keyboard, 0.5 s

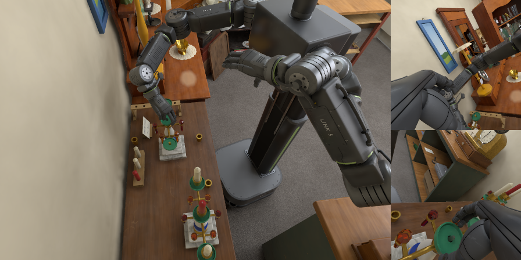R -118 700 562, 1 100 1, 72 0 -70, 54, tips 12 7 104, 20 74 105, 5 74 105, -9 36 47, -18 36 43. L 132 389 474, -16 88 45, 72 42 -56, 81, tips 13 10 103, 18 -89 104, 3 -90 105, -11 -90 102, -24 -88 86. Base. Camera 951, 0 81 58, 100 0 0

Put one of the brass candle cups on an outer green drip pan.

R> d29 r21 s45 i5 e15 l4 z14 thumb 0 -7 0 index 0 5 0 middle 0 4 0 ring 0 -1 6 little 0 -2 4
